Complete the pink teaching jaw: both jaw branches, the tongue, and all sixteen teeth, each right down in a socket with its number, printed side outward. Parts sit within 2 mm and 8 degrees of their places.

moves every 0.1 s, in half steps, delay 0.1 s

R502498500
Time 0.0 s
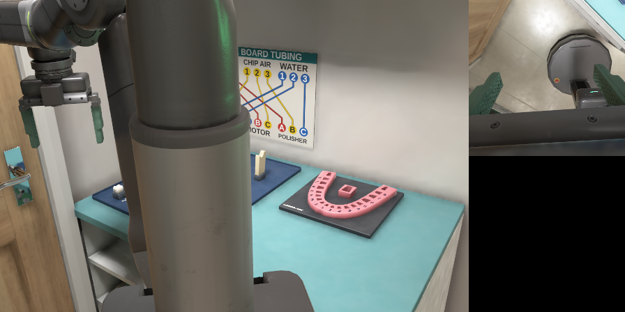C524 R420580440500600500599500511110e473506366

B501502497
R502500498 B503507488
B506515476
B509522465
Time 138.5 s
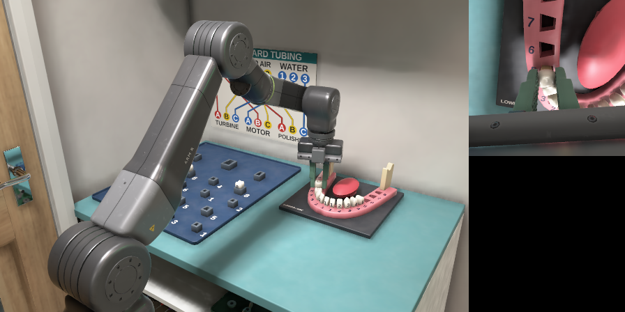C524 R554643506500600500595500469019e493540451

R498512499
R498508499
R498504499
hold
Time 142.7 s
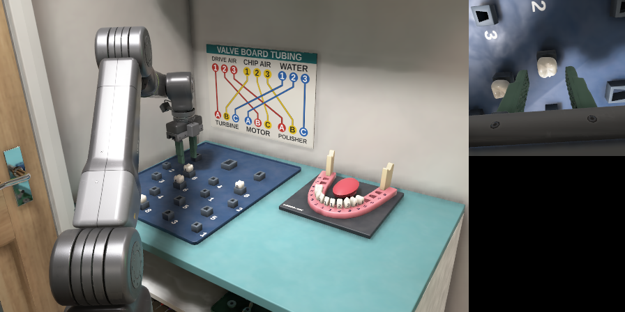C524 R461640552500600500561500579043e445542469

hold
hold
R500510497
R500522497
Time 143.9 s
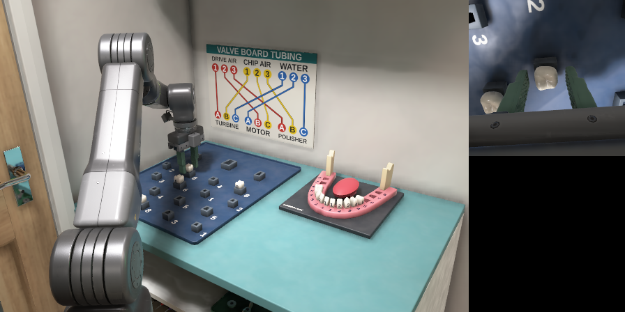C524 R462648552500600500561500579039e445546471

R500498497500500500471
R500496497
R500490497
R500482497
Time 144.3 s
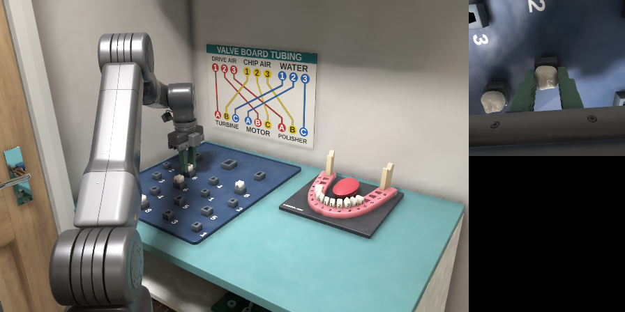C524 R462647552500600500561500579025e445546471

R500472497
R504464495
R525456487500510500500
R551452476500520500500
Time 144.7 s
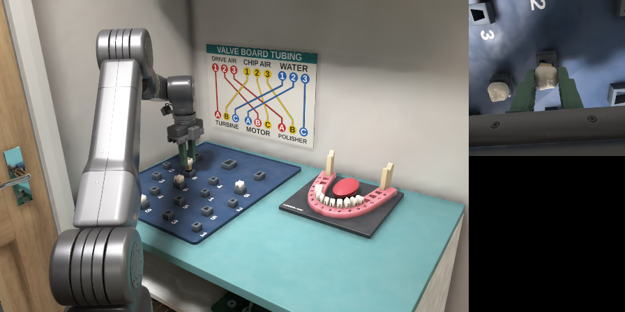C524 R464640551500600500564500577025e446542468

R581454464500532500500
R603462455500540500500
R612468453500544500500
R613474451500544500500
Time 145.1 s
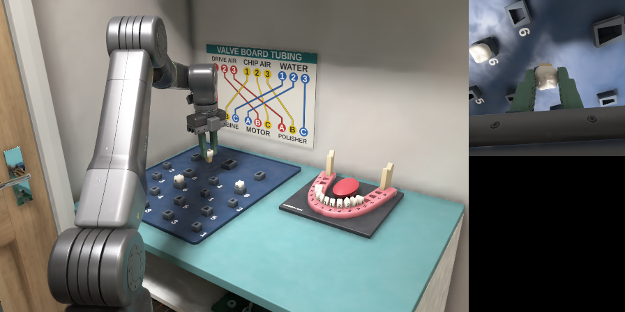C524 R485632542500600500583500556025e457536462

R615480450500544500500
R615482450498546499500
R615486450498546499500
R615488450501546498500
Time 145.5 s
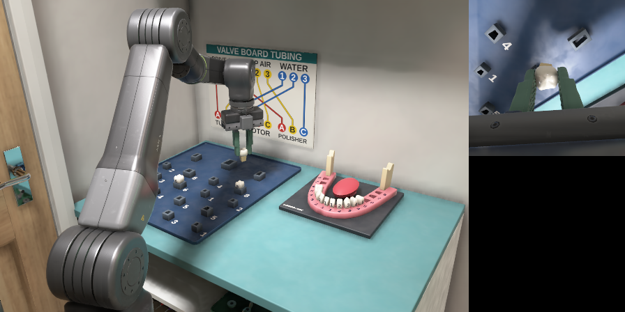C524 R507628533500600499596500528025e466534458

R615490450501546498500
R615492450500544500500
R615500450500544500500
R613504451498546499500
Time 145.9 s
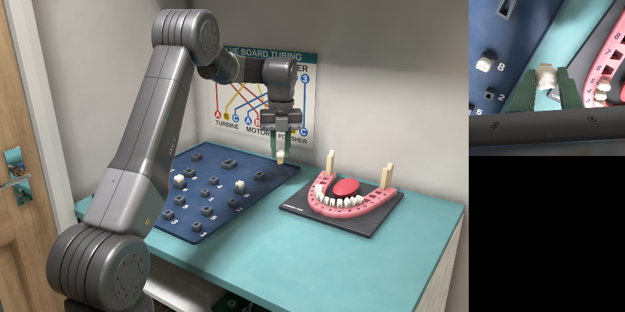C524 R536627520499600500599501489025e482535453

R603510455498542499500
R588518462501534498500
R558522474501522498500
R528522486500512500500
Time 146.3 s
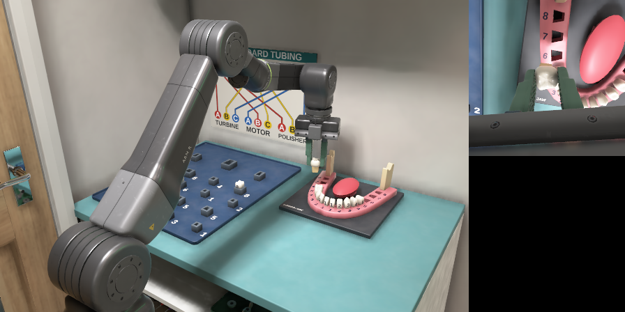C524 R555630513500600500593500465025e491539452

R508512496
hold
hold
hold
hold
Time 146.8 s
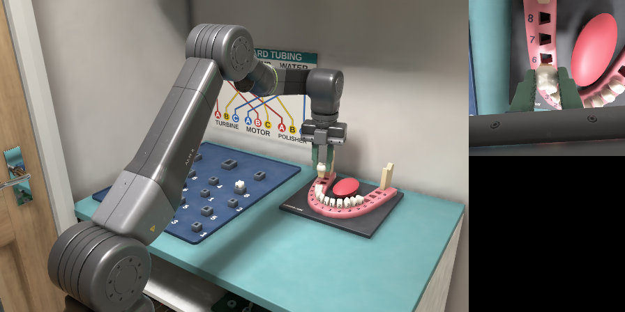C524 R557633512499600500592500462025e494541452

hold
R497500498
R496500499
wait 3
R500514497
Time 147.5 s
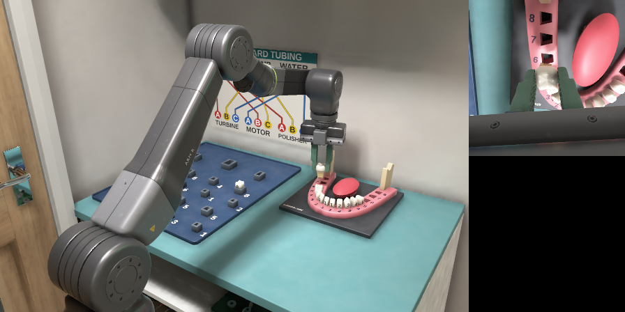C524 R556633512499600500592500462025e493541452

R500530497
R500534497
R498528499
R498524499
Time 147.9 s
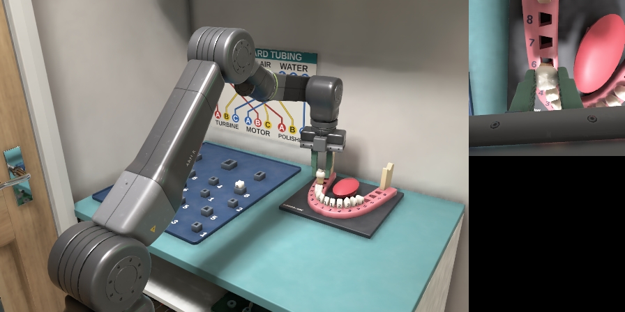C524 R556638512499600500592501462025e494543453

R498520499
R498518499
R498516499
R498512499
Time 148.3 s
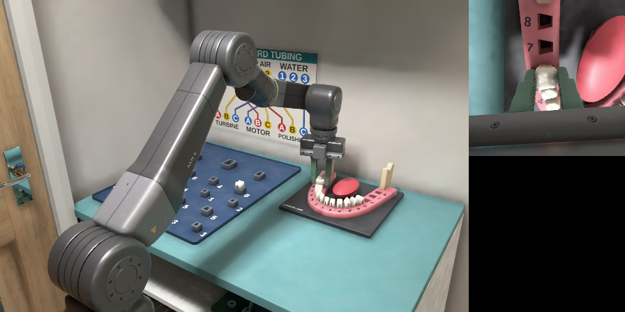C524 R556644512499600500592500462025e495545455

R498508499
R498504499
hold
hold
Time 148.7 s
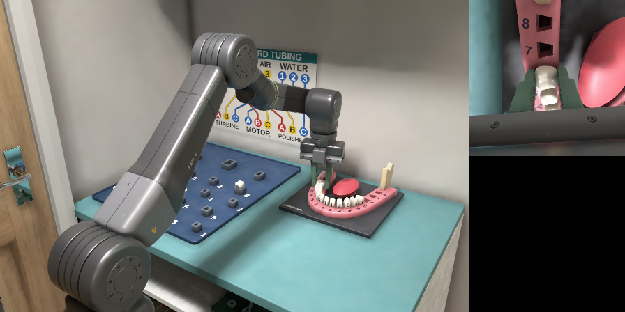C524 R556646512500600500592500462025e496546455

R498500499500500500510
R498500499500500500508
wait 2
R498492499
R500484497
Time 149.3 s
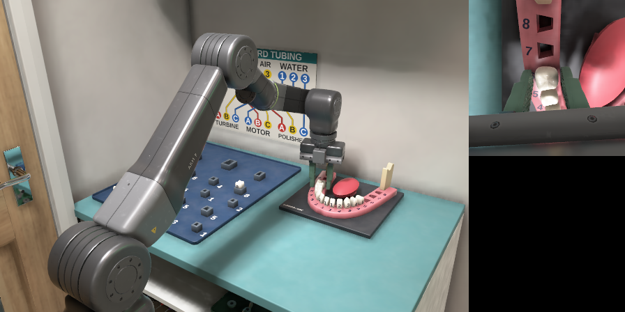C524 R556646512500600500592500462033e496546455

R500472497
R498460499
R483454502501508498500
R457454507500524500500
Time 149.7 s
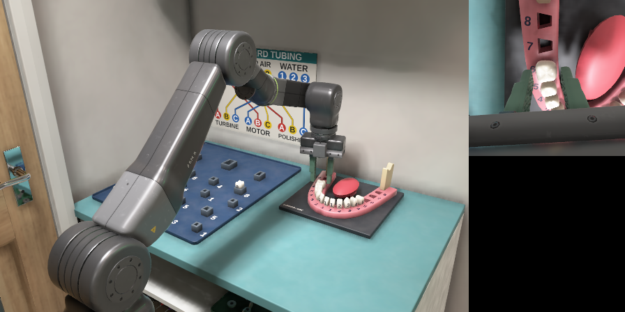C524 R556640512500600500592500462033e495544454

R423458514500540500510
R396468521500552500500
R382478522500560500500
R379486523500562500500
